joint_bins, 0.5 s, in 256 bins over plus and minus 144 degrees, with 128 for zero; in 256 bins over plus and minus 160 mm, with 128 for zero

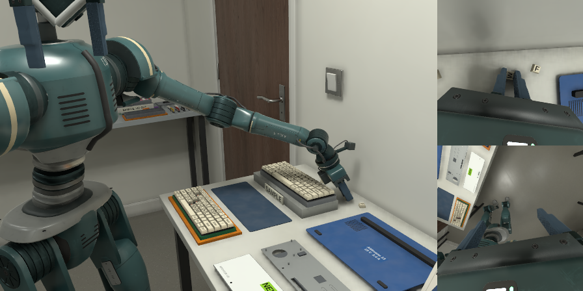R joints 161 49 -121 101 -43 109 -133, 330 -254 552, 0 0 -100, 0 -100 0, 110. L joints 47 41 -47 40 -132 48 -153, 604 526 16, 41 22 -88, 48 -88 0, 17. Torso joints 473. Base. Camera 752 -693 599, -41 86 -32, 91 41 -6

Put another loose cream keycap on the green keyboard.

128 128 128 128 128 128 128 255 122 144 129 156 134 138 131 20 128 128 128 128
